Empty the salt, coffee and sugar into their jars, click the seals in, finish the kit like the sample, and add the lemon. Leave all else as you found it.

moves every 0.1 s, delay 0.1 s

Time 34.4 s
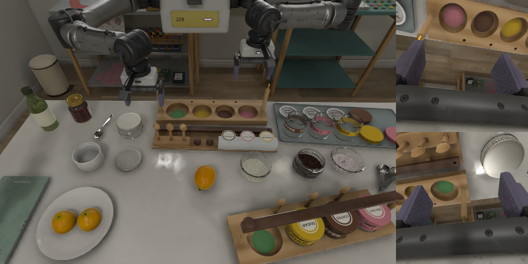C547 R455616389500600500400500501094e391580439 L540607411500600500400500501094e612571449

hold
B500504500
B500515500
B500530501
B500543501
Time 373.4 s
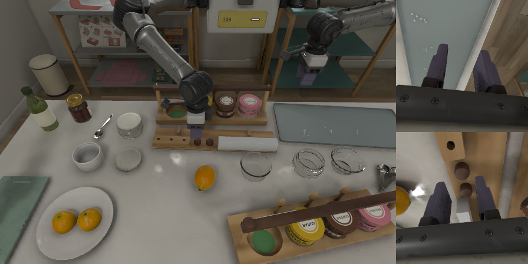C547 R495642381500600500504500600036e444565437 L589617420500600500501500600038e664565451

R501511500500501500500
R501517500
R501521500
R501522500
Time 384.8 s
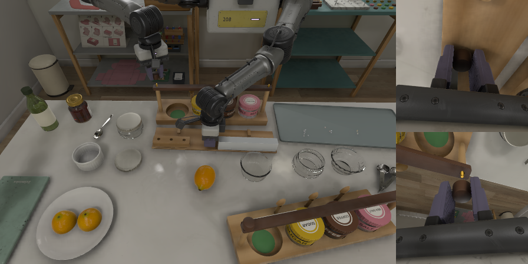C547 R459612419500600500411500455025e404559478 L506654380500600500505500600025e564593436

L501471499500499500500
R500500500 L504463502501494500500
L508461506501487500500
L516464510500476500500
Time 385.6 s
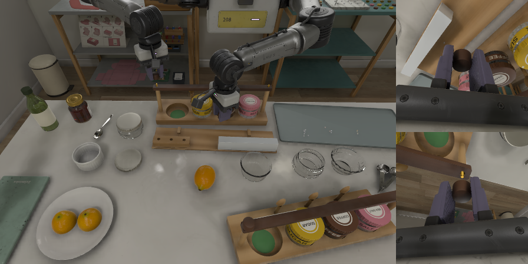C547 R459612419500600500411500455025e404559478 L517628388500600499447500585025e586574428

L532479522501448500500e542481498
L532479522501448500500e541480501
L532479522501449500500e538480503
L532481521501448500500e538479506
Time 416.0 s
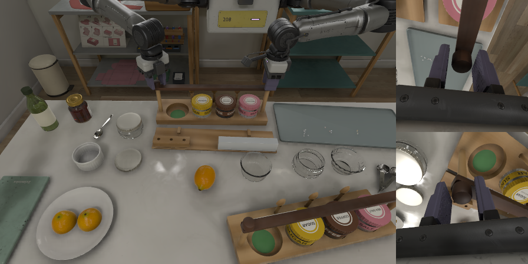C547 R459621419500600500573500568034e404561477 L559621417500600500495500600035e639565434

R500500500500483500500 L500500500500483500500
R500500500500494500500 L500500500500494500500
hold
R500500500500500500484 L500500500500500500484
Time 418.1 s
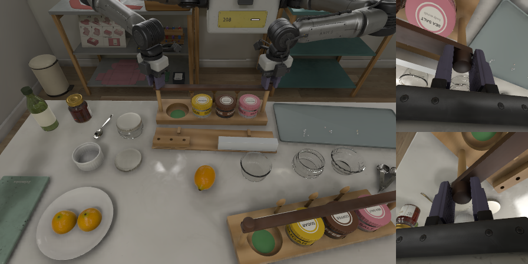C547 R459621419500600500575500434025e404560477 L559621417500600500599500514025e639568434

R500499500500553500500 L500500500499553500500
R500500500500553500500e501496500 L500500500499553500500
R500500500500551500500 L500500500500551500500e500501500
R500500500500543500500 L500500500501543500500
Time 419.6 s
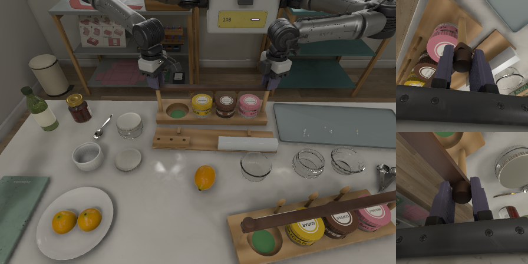C547 R459621419500600500459500409025e405558477 L559621417500600500543500410025e639570434

hold
hold
hold
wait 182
R500495500 L500495500
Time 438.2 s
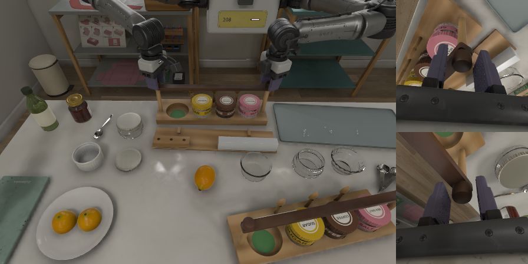C547 R459621419500600500459500409038e405558477 L559621417500600500543500410038e639570434

R500491499500499500500 L501490500
R502487496500494499500 L505483500
R505485492500486499540 L511478500500500500540
R508486486500475498540 L519474499500500500540e518484510
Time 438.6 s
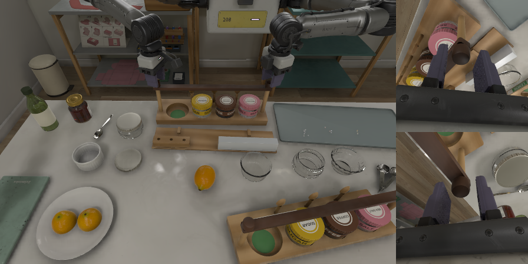C547 R460616418501600500465500406038e405557477 L560616417500600500543500410038e640568435

R512489481500465497540 L526473499500500500540
R515495476500456496540 L529476500500500500540
R516500473501450495540e518498474 L527481500500500500540
R516504472502447495532 L521486500500500500539
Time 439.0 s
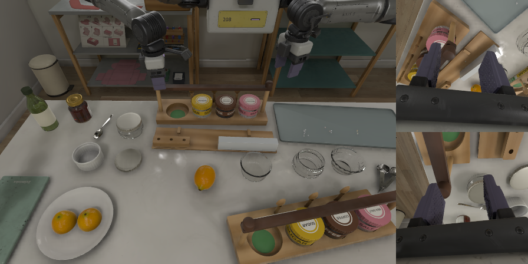C547 R465613409505600502520501402060e409555471 L571605417500600500543500410059e649562440

R516505472502447496500 L514491500
R516508472502447497500 L506496500
R516509472503446497500
R516510472504446498500 L500500499
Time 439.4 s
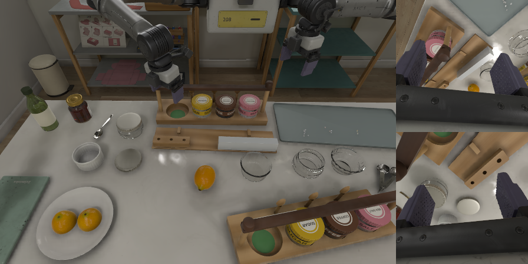C547 R472615396506599511584501446088e419557458 L576601417500600500543500410094e654561443

R515511472504447499500e535507469
R515511472504447500500e538506470
R514510472504447501500e539507472
R513510471504447502500
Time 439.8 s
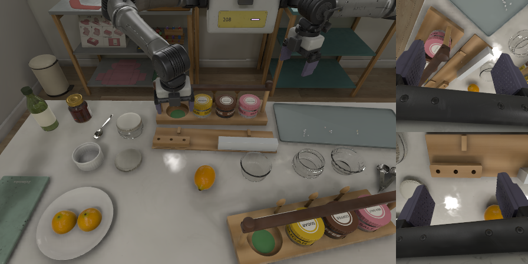C547 R479620384495598519597501523088e434561444 L576601417500600500543500410094e654561443

R514510470504446503500
R514511470503447504500
R514511469502447504500
R514510469501446505500
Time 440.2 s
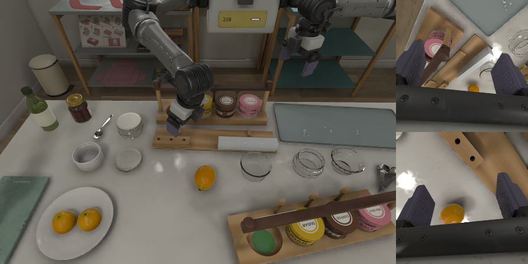C547 R485625371477596513552501586088e451565434 L576602417500600500543500410094e654561443

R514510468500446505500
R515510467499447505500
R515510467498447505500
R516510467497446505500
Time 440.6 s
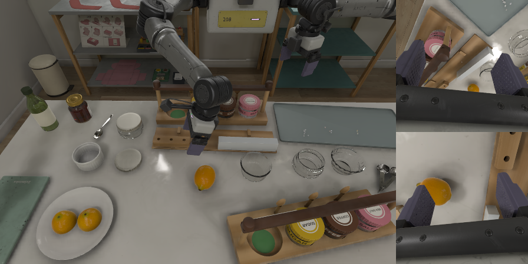C547 R492629358468594490474501597088e463569430 L576602417500600500543500410094e654561443

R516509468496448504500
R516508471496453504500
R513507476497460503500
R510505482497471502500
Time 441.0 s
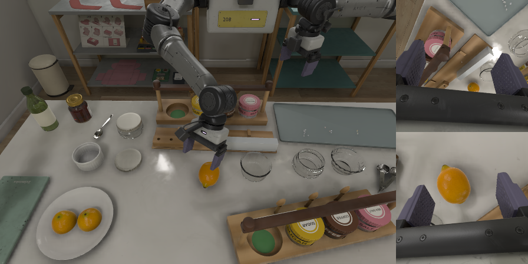C547 R499633345479592466416501555088e467573429 L576602417500600500543500410094e654561443

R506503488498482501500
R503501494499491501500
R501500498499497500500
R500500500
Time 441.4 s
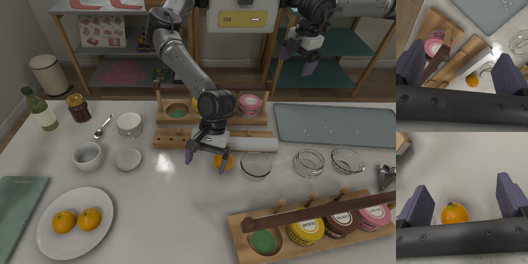C547 R502634341486591460406500533088e469576429 L576601417500600500543500410094e654561443

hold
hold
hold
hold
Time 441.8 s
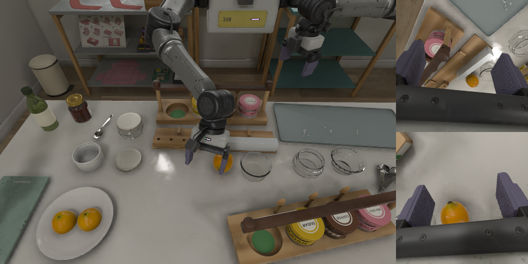C547 R502634341486590460406501533088e468575429 L576602417500600500543500410094e654561443

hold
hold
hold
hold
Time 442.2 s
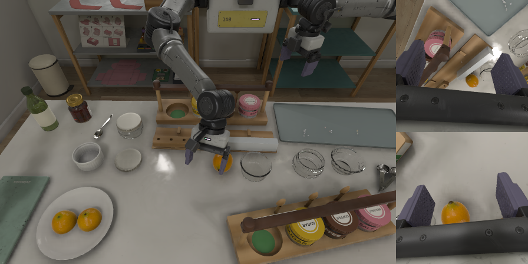C547 R502634341486590460406501534088e468575429 L576602417500600500543500410094e654561443

hold
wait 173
R504500505499498499488e495493501
R509500510497496498500e488490503
R515499516493494497500e480490505
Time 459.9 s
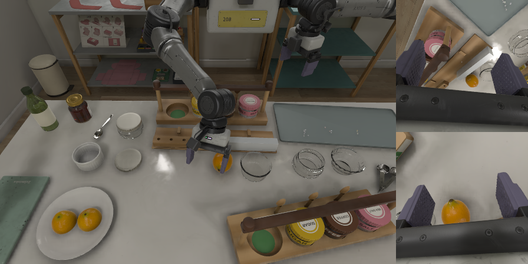C547 R503634342488590458405502532088e467574429 L576601417500600500543500410094e654561443

R520501522491492496500
R523500525491491495500
R523500525491491494500
R519499519493493495500
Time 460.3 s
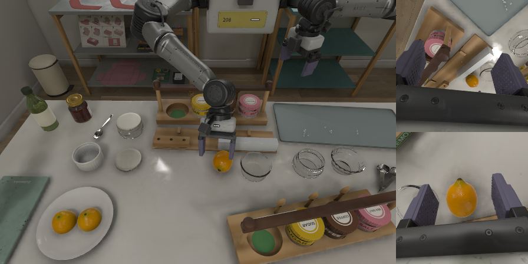C547 R512635352499584446403511519076e458570431 L576601417500600500543500410094e654561443

R512500513495495497500
R506500506
hold
hold
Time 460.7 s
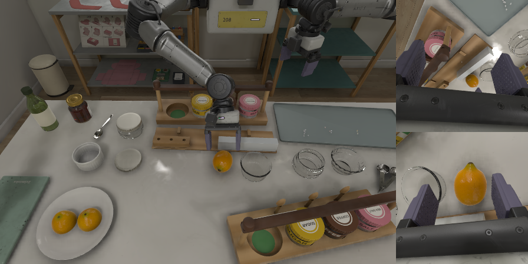C547 R516634356506580441402516513076e454570433 L576602417500600500543500410094e654561443

hold
hold
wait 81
R500508501
R499517502
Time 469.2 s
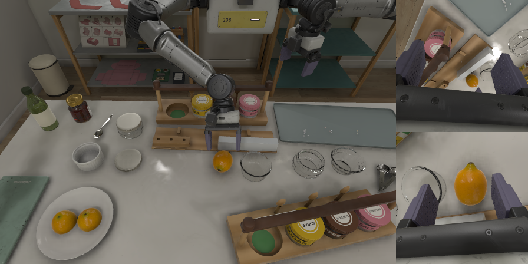C547 R516634356506581441402516513076e454570433 L576602417500600500543500410094e654561443

R499526502
R499528501500501500500
R500526496
R500520492
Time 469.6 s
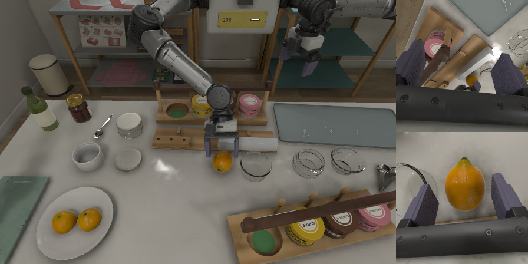C547 R516645357505581441402516513076e455575432 L576602417500600500543500410094e654561443

R500514491 L500500500
R500510493
R500505496
hold
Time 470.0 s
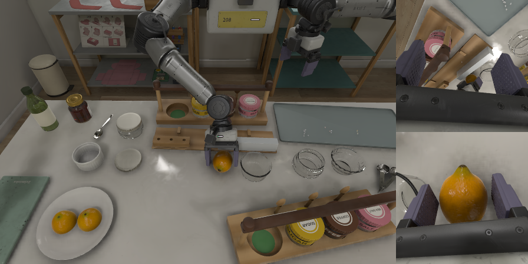C547 R516651353505581441402516514076e458580431 L576602417500600500543500410094e654561443

hold
R500500500500500500496
hold
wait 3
R500500500500500500496
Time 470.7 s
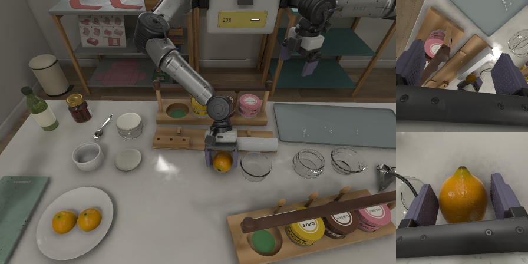C547 R516651353505581441402516514072e458581431 L576602417500600500543500410094e654561443

hold
R500500500500500500496
hold
R500500500500500501496
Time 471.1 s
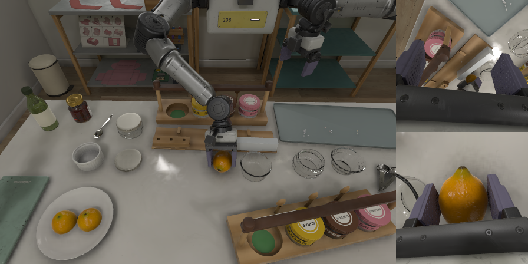C547 R516651353505581441402516513064e458581431 L576602417500600500543500410094e654561443

hold
R500500500500500500496
hold
R500500500500500500496
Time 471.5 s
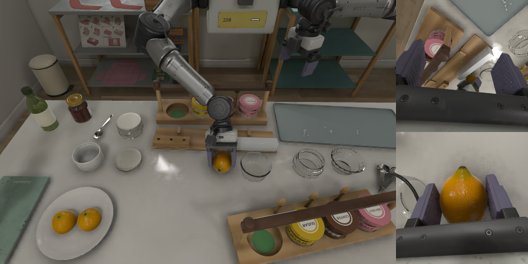C547 R516651353505581441402516513061e459581431 L576602417500600500543500410094e654561443

hold
R500500500500500500506
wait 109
R500493500
R499485502
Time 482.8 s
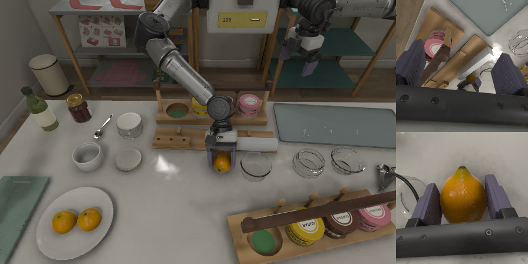C547 R516651353505581441402516513060e459581431 L576602417500600500543500410094e654561443

R496474507501499500500
R492466513501497501500
R487463522502495501500
R483463531503494501500
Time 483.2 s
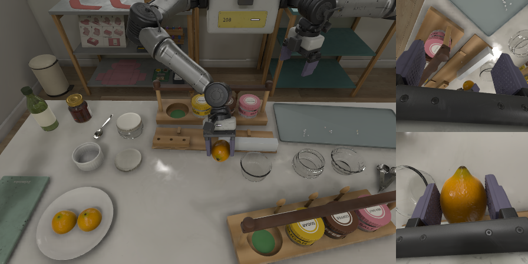C547 R514639358506581442402515511060e454574433 L576602417500600500543500410094e654561443

R480464537503494502500e464469521
R479467539503493502500e464471524
R477470541503492502500
R476474543503492503500
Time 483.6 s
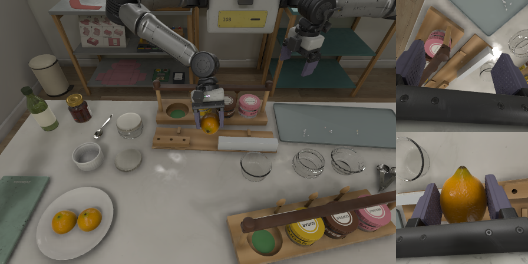C547 R505624373509584446401512501060e438561441 L576601417500600500543500410094e654561443

R475478545503492503500
R475481546504492503500
R473484548504491503500
R473486548504491503500e466494540
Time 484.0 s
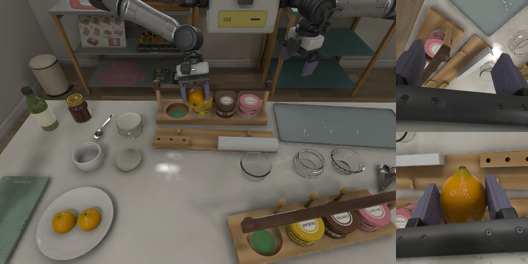C547 R494615393512586451401508490060e422555455 L576602417500600500543500410094e654561443

R473489549503491503500e468497542
R473492549503491503500
R473499549503491503500
R473507548503491504500
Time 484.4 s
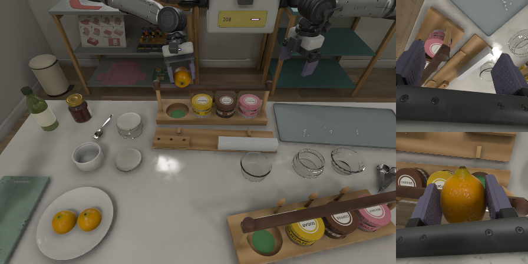C547 R482611414514589456403504477060e408555473 L576601417500600500543500410094e654561443

R476517542503492504500
R480526535503494503500
R486533525502495502500
R491535516501497501500
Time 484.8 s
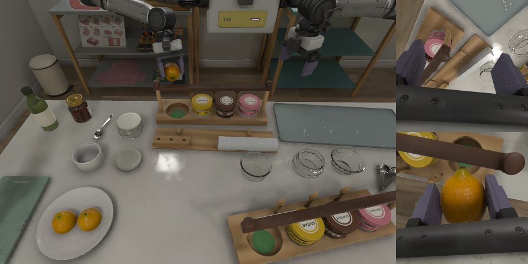C547 R472619431515591461406501466060e397564490 L576602417500600500543500410094e654561443

R495529508
R498520503
R499510501
hold
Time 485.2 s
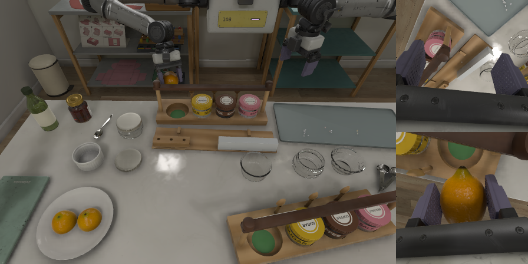C547 R470630434515591462407500465060e396570494 L576602417500600500543500410094e654561443

hold
hold
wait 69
R502504496498499500500
R503509491496499499500
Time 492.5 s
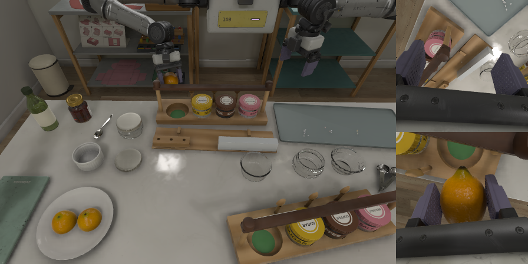C547 R470631434515591462406500465060e396571494 L576602417500600500543500410094e654561443

R505512488494500497500
R506514487492500497500
R505514486490500497500
R504513487489500496500e500513498
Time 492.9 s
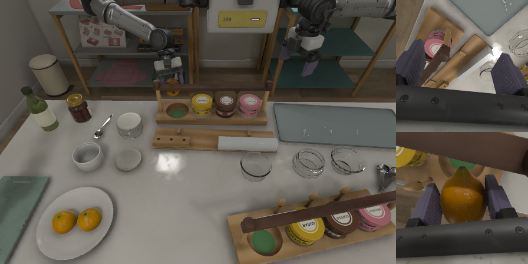C547 R472636429518587454407500464060e397572490 L576602417500600500543500410094e654561443

R504510489488500495500e499517503 Le500500500
R503508491487500495500
R503508491487500495500
R503508490488500496500
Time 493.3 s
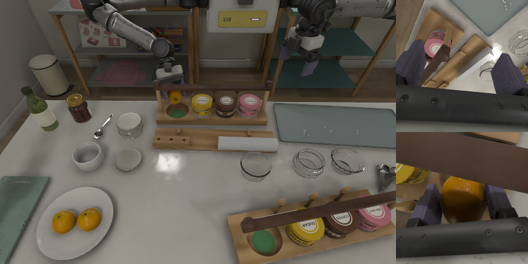C547 R474641424523576440407500464060e396578491 L576601417500600500543500410094e654561443

R503506493491500497500e500514502
R502503496495500498500e500514504
R501502498497500499500e499512505
R501501498497500499500e499513506
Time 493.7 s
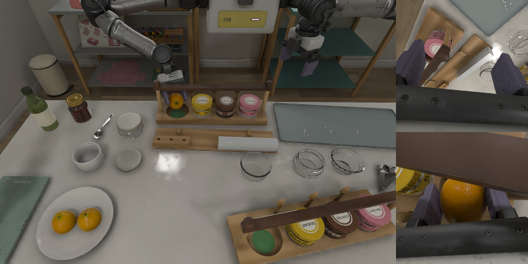C547 R476643421527567430407500464060e396584491 L576602417500600500543500410094e654561443

R503502497497499499500e499519508
R503502497497499499500e501525510
R501502498497500499500e501526513
R498504498498501499500e501520511
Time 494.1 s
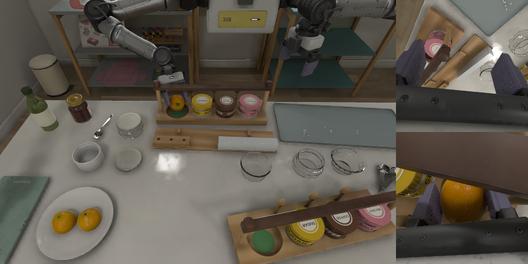C547 R477644420529563428407500463060e396592494 L576601417500600500543500410094e654561443

R498507497500501500500
R500508496
R501508497502500501500
R501505499503500501500
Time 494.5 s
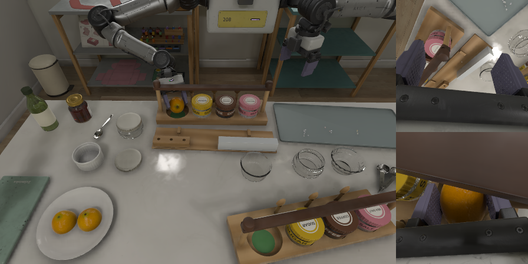C547 R476647419528562427407500464060e397598496 L576602417500600500543500410094e654561443

hold
hold
R500502500
hold
